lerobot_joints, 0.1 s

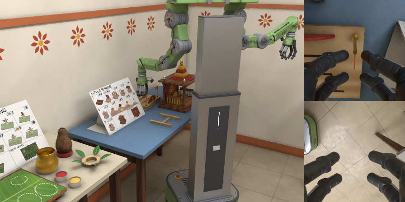R joints 82 20 55 43 105 164 108, 155 -707 400, 0 0 -100, 9 -100 0, 40, tips 18 -28 147, 18 28 147, -18 27 147, -18 -27 147. L joints 20 -17 50 51 32 -102 -27, 434 325 112, 1 0 -100, -78 62 0, 16, tips 19 16 147, 18 -16 147, -18 -16 146, -18 16 146. Torso joints 843. Base. Camera -1777 885 895, 90 -26 -34, -28 -96 0
{"right_j1.pos": 81.7, "right_j2.pos": 19.6, "right_j3.pos": 55.3, "right_j4.pos": 43.2, "right_j5.pos": 105.3, "right_j6.pos": 164.3, "right_j7.pos": 108.5, "right_grip.pos": 32, "right_thumb_x.pos": 18.0, "right_thumb_y.pos": -28.2, "right_thumb_z.pos": 147.1, "right_index_x.pos": 18.4, "right_index_y.pos": 28.0, "right_index_z.pos": 146.9, "right_middle_x.pos": -18.4, "right_middle_y.pos": 26.8, "right_middle_z.pos": 146.6, "right_ring_x.pos": -18.4, "right_ring_y.pos": -27.1, "right_ring_z.pos": 146.6, "left_j1.pos": 20.1, "left_j2.pos": -16.9, "left_j3.pos": 50.2, "left_j4.pos": 51.3, "left_j5.pos": 31.7, "left_j6.pos": -101.6, "left_j7.pos": -26.9, "left_grip.pos": 13, "left_thumb_x.pos": 18.8, "left_thumb_y.pos": 16.5, "left_thumb_z.pos": 146.9, "left_index_x.pos": 18.4, "left_index_y.pos": -15.9, "left_index_z.pos": 146.6, "left_middle_x.pos": -18.4, "left_middle_y.pos": -15.6, "left_middle_z.pos": 146.4, "left_ring_x.pos": -18.4, "left_ring_y.pos": 16.2, "left_ring_z.pos": 146.3, "t1.pos": 842.7, "forward.pos": 0.0, "left.pos": 0.0, "turn_left.pos": 0.0}

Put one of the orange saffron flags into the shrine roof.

{"right_j1.pos": 81.6, "right_j2.pos": 19.5, "right_j3.pos": 55.4, "right_j4.pos": 43.2, "right_j5.pos": 105.2, "right_j6.pos": 164.3, "right_j7.pos": 108.4, "right_grip.pos": 32, "right_thumb_x.pos": 18.8, "right_thumb_y.pos": -28.3, "right_thumb_z.pos": 147.1, "right_index_x.pos": 18.4, "right_index_y.pos": 27.8, "right_index_z.pos": 146.9, "right_middle_x.pos": -18.4, "right_middle_y.pos": 26.6, "right_middle_z.pos": 146.4, "right_ring_x.pos": -18.4, "right_ring_y.pos": -27.2, "right_ring_z.pos": 146.5, "left_j1.pos": 20.1, "left_j2.pos": -16.8, "left_j3.pos": 50.2, "left_j4.pos": 51.3, "left_j5.pos": 31.7, "left_j6.pos": -101.6, "left_j7.pos": -27.0, "left_grip.pos": 7, "left_thumb_x.pos": 18.8, "left_thumb_y.pos": 11.5, "left_thumb_z.pos": 146.9, "left_index_x.pos": 18.4, "left_index_y.pos": -11.9, "left_index_z.pos": 146.6, "left_middle_x.pos": -18.4, "left_middle_y.pos": -12.6, "left_middle_z.pos": 146.4, "left_ring_x.pos": -18.4, "left_ring_y.pos": 13.2, "left_ring_z.pos": 146.3, "t1.pos": 842.7, "forward.pos": 0.1, "left.pos": -0.1, "turn_left.pos": 0.0}
